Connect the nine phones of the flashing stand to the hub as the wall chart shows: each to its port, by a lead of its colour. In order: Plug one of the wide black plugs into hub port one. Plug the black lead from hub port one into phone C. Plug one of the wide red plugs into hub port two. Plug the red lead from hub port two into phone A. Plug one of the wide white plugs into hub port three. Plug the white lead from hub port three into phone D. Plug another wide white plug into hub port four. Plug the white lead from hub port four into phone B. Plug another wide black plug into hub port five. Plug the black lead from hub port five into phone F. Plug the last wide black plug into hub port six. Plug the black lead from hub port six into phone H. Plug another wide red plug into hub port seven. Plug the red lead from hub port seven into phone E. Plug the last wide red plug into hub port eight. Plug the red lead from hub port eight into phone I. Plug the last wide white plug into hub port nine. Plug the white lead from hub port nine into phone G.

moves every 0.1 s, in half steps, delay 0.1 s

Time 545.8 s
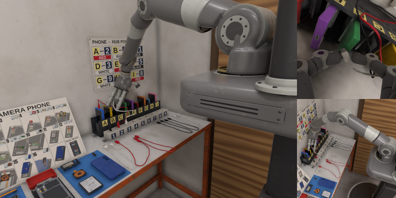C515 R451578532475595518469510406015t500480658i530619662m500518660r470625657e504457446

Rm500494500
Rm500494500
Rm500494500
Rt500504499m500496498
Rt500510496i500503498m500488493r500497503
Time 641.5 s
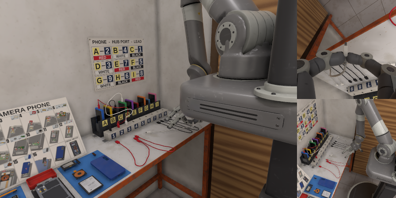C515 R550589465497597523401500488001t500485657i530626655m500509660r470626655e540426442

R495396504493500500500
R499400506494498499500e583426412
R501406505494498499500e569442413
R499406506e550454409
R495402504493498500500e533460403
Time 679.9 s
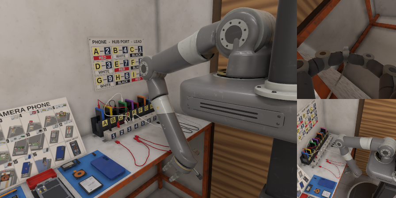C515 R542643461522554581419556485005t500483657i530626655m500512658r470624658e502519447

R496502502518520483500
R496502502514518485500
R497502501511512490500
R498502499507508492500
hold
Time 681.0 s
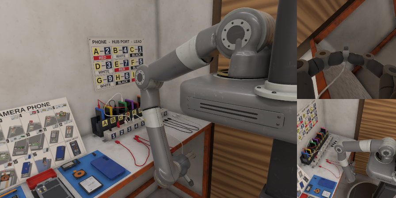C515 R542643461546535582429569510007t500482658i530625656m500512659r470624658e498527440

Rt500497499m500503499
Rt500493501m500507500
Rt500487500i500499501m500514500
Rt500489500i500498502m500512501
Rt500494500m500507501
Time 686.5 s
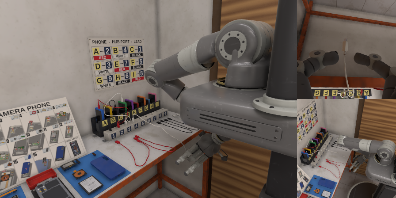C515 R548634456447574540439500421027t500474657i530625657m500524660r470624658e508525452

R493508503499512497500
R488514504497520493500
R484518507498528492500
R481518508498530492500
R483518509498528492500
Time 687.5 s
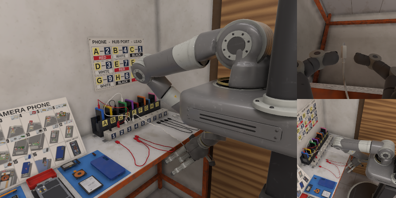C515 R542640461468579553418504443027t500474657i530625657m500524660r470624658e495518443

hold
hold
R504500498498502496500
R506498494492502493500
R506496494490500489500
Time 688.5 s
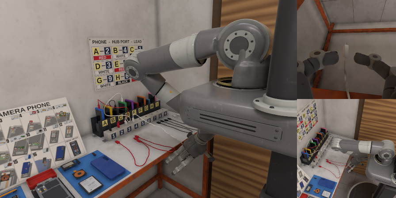C515 R543639461476585547417508444027t500474657i530625657m500524660r470624658e488514437

hold
hold
Rt500504500m500496500
Rt500505500m500495500
hold
Rt500504500m500495500
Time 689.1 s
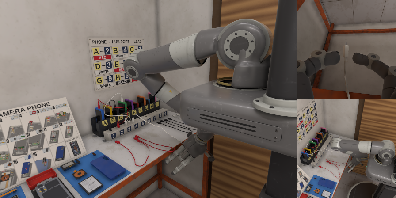C515 R544639461477586546417508444020t500477657i530625657m500521660r470624658e488513437

Rm500495500
Rt500503500m500495500
Rt500503500m500495500
Rt500504500m500495500
Rt500504500m500495500
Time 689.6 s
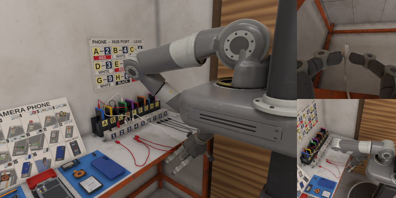C515 R543639461477585546417508444010t500481658i530625657m500514660r470624658e488513437

Rt500504500m500495500
Rt500500499m500499500
Rt500504497i500496503m500492495r500499501
Rt500509493i500493506m500484489r500495504
Rt500513492i500493506m500480486r500492507
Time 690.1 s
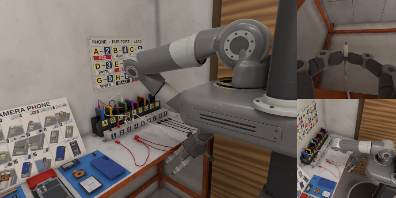C515 R544639461477585546417508444003t500483658i530623658m500510659r470623658e488513437

Rt500514492i500492506m500480487r500491507
Rt500513493i500492506r500492506
Ri500492506m500480488r500492506
Rt500513493i500492505r500492505
Ri500492505r500493505
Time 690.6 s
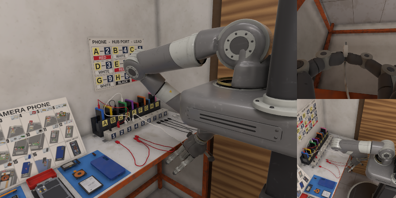C515 R544639461477585546417508444001t500484657i530612667m500509659r470612668e488513437

Ri500508494r500505496
Ri500512491r500510492
Ri500512491m500479487r500508494
Ri500510492r500510492
Rr500511491
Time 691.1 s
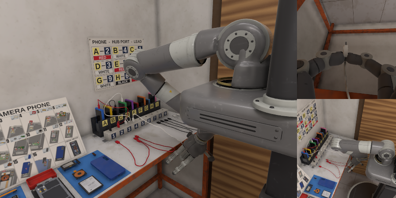C515 R544639461477585546417508444001t500484657i530619661m500509659r470616664e488513437

hold
Ri500504497
hold
hold
hold
R506496494
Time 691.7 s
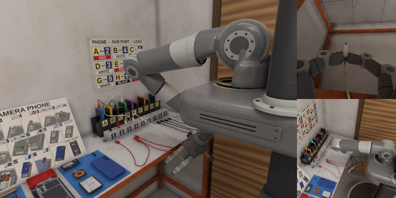C515 R544639461477585546417508444001t500484657i530627655m500509659r470626656e488513437

R513490487e503504502
R522484478
R528478473
R531478472
R529478471
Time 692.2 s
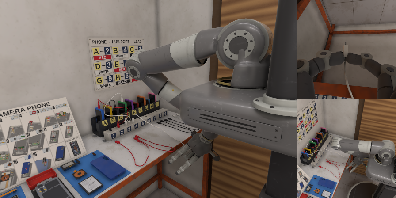C515 R549635456477586546417508444001t500484657i530627655m500509659r470626656e489514439

R523482477
R516490484
R508496491
hold
R500500500
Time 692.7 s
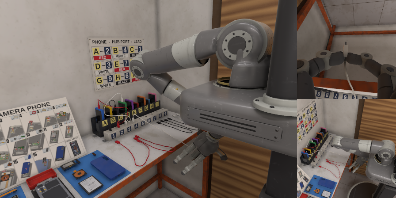C515 R553632451477586546417508444001t500484657i530627655m500509659r470626656e493514443

hold
R500498500
R500490500e499494497
R500476500e499480497
R500462500e500464500
R500452500e499454502
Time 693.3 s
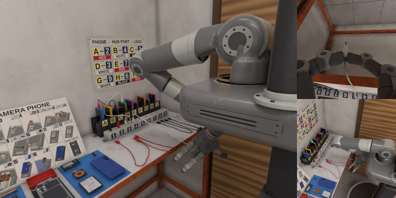C515 R553628451476585546417508444001t500484657i530627655m500509659r470626656e493512442

R500458500e500462500
R500468500e502470501
R502472501e502472501
R502468501e502468501
R500466500e502466501
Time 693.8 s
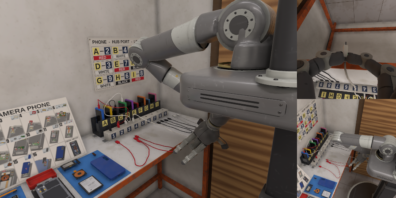C515 R553617451477586546417508444001t500484657i530627655m500509659r470626656e493502442

R498466499e500466500
R500468500e501470498
R500476500e503474499
R500490500
hold
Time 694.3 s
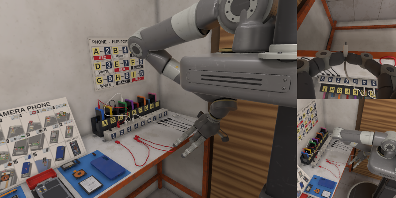C515 R553609451476585546417507444001t500484657i530627655m500509659r470626656e493493442

hold
hold
hold
R498492503
R493482508
R482468515502498501500
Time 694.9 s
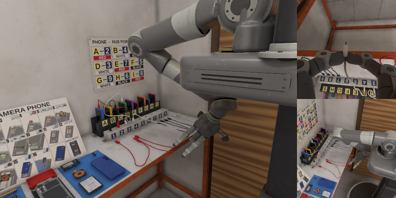C515 R553609451477585546417508444001t500484657i530627655m500509659r470626656e493492442

R468456525
R457446537501498503500
R447440545501498503500
R440438550501498503500
R437438551501498503500e464416443
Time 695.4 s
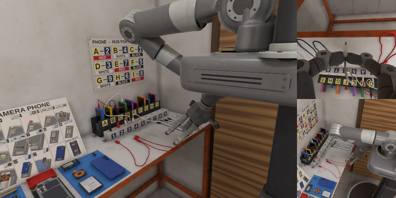C515 R543596460474585547418507443001t500484657i530627655m500509659r470626656e485475436

R436438552502496504500e468420444
R434440551503496502500e479422445
R431440552503496502500e485424444
R430442551502496504500e488434446
R430444551502496504500e493442449
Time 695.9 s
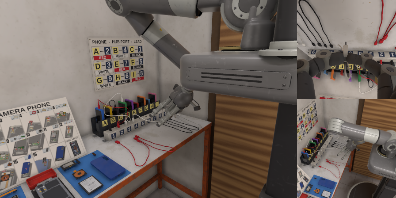C515 R525579474470583547420506440001t500484657i530627655m500509659r470626656e478452421

R430446551502498504500e499444455
R427448547504498505500e503450460
R428450546504496505500e503456464
R427452545502494504500e504464470
R424454545504496505500e507468474
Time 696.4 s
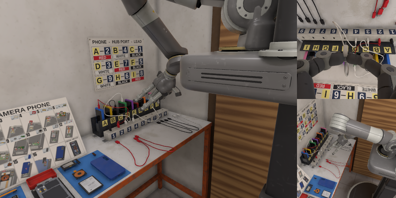C515 R505564488465581548422504437001t500484657i530627655m500509659r470626656e478437408

R422458544504496505500e506472478
R419458542504494505500e506480483
R417462541503494507500e502486485
R416468538503494507500
R416474536504494505500
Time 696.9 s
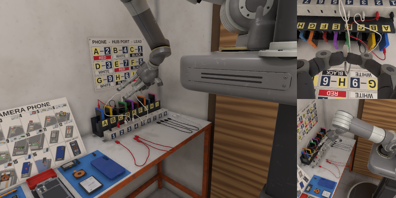C515 R482552500459577548425502434001t500484657i530627655m500509659r470626656e479430403

R414480530505494508500
R413490525505494508500e490516497
R413500520505494508500e484526495
R415514510507492509500
R423526500507492509500
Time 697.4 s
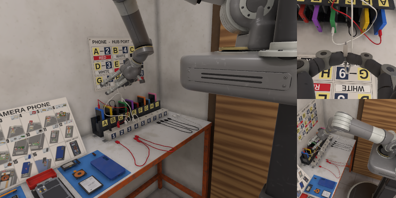C515 R458548508452573548429500429001t500484657i530627655m500509659r470626656e478433402

R438536491506494506500
R453540486506496506500
R467534485504496505500
R482520491502496504500
R493510496
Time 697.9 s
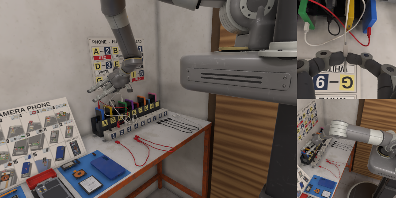C515 R441557506445568549433500426001t500484657i530627655m500509659r470626656e473443400

hold
hold
hold
hold
R497506505
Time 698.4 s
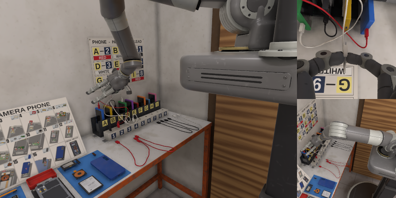C515 R440558506444567549434499425001t500484657i530627655m500509659r470626656e472444400

R490514508
R482520515
R477524519e494530510
R481522516e495528509
R488514512e496522507
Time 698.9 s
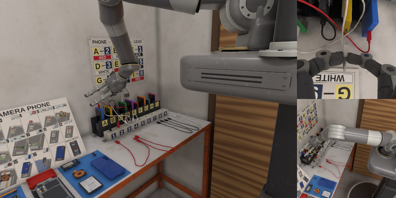C515 R436563509444568548434499425001t500484657i530627655m500509659r470626656e471449402

R494506506e498510503
hold
hold
R498504503
R494510506
R490516508
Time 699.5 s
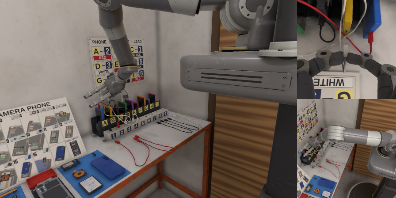C515 R434565511444567549434499425001t500484657i530627655m500509659r470626656e471452404

R488518509
R490518508
R491512507
R498506503
hold
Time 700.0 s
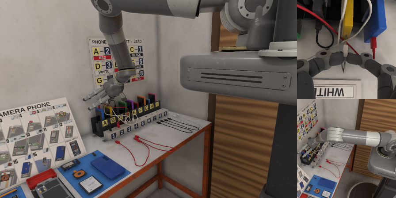C515 R432569513444567549434499425001t500484657i530627655m500509659r470626656e471457406

hold
hold
R500502500496506502500
R502504501491512507500
R501506503491514507500
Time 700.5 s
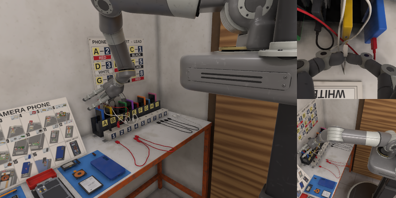C515 R432570513445568549432497427001t500484657i530627655m500509659r470626656e471457406

R501508503491512507500
R500508500
R502506501
hold
R500502500500502500500
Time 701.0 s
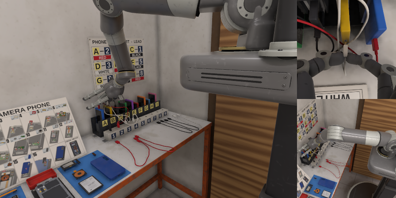C515 R432572514446568549427491432001t500484657i530627655m500509659r470626656e471456408

hold
R501500498
hold
R502500501
R500502500
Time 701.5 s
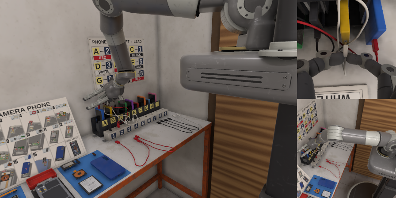C515 R432572513446568550426491433001t500484657i530627655m500509659r470626656e471456408

hold
hold
R500502500
R500504500
hold
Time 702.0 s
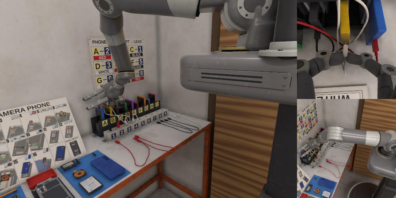C515 R432572513446568550426491433001t500484657i530627655m500509659r470626656e471457408

hold
R503502499
hold
R503504499
hold
R501504498
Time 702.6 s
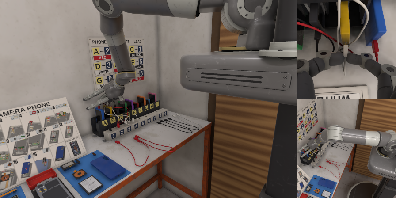C515 R432573513446568550426491433001t500484657i530627655m500509659r470626656e471457408

hold
hold
R500506500
R502508501
R502510501
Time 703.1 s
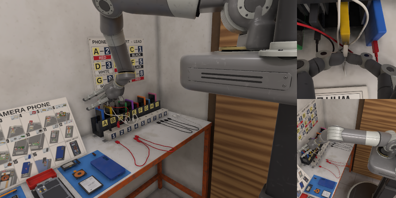C515 R432573513446568550426491433001t500484657i530627655m500509659r470626656e471457408

R500512500
hold
R501512498
hold
hold
hold
